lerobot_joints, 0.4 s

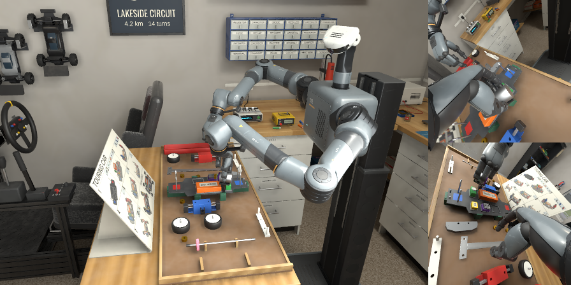R joints 76 82 -80 125 88 -40 6, 534 -134 135, 0 0 -100, 58 81 0, 23, tips 17 19 124, 26 74 125, 6 44 75, -13 40 66. L joints 46 51 -34 107 96 -91 -52, 515 126 121, 4 12 -99, 31 94 12, 29, tips 16 -25 123, 26 -71 125, 6 -71 124, -14 -42 56. Torso joints 663. Base. Camera 670 1166 737, -10 -91 -41, -99 10 1
{"right_j1.pos": 75.9, "right_j2.pos": 82.0, "right_j3.pos": -80.0, "right_j4.pos": 125.2, "right_j5.pos": 88.5, "right_j6.pos": -39.7, "right_j7.pos": 6.4, "right_grip.pos": 24, "right_thumb_x.pos": 16.9, "right_thumb_y.pos": 19.2, "right_thumb_z.pos": 123.5, "right_index_x.pos": 26.0, "right_index_y.pos": 73.9, "right_index_z.pos": 125.1, "right_middle_x.pos": 5.6, "right_middle_y.pos": 43.8, "right_middle_z.pos": 75.0, "right_ring_x.pos": -13.1, "right_ring_y.pos": 39.9, "right_ring_z.pos": 66.4, "left_j1.pos": 46.4, "left_j2.pos": 51.0, "left_j3.pos": -34.4, "left_j4.pos": 107.0, "left_j5.pos": 96.1, "left_j6.pos": -91.3, "left_j7.pos": -51.8, "left_grip.pos": 30, "left_thumb_x.pos": 16.5, "left_thumb_y.pos": -24.9, "left_thumb_z.pos": 123.2, "left_index_x.pos": 25.7, "left_index_y.pos": -70.5, "left_index_z.pos": 124.6, "left_middle_x.pos": 5.6, "left_middle_y.pos": -70.7, "left_middle_z.pos": 124.1, "left_ring_x.pos": -13.5, "left_ring_y.pos": -42.4, "left_ring_z.pos": 56.3, "t1.pos": 662.7, "forward.pos": 0.0, "left.pos": 0.0, "turn_left.pos": 0.0}

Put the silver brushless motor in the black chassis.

{"right_j1.pos": 75.9, "right_j2.pos": 82.1, "right_j3.pos": -79.9, "right_j4.pos": 125.2, "right_j5.pos": 88.6, "right_j6.pos": -39.7, "right_j7.pos": 6.3, "right_grip.pos": 24, "right_thumb_x.pos": 17.0, "right_thumb_y.pos": 19.7, "right_thumb_z.pos": 123.5, "right_index_x.pos": 25.9, "right_index_y.pos": 73.9, "right_index_z.pos": 125.0, "right_middle_x.pos": 5.6, "right_middle_y.pos": 44.1, "right_middle_z.pos": 74.9, "right_ring_x.pos": -13.3, "right_ring_y.pos": 40.5, "right_ring_z.pos": 65.8, "left_j1.pos": 56.8, "left_j2.pos": 37.4, "left_j3.pos": -41.3, "left_j4.pos": 89.9, "left_j5.pos": 85.6, "left_j6.pos": -84.2, "left_j7.pos": -39.7, "left_grip.pos": 15, "left_thumb_x.pos": 20.7, "left_thumb_y.pos": -55.6, "left_thumb_z.pos": 112.2, "left_index_x.pos": 24.7, "left_index_y.pos": -53.0, "left_index_z.pos": 119.7, "left_middle_x.pos": 5.6, "left_middle_y.pos": -55.8, "left_middle_z.pos": 119.0, "left_ring_x.pos": -13.4, "left_ring_y.pos": -42.3, "left_ring_z.pos": 56.5, "t1.pos": 662.7, "forward.pos": 0.0, "left.pos": 0.0, "turn_left.pos": 0.0}
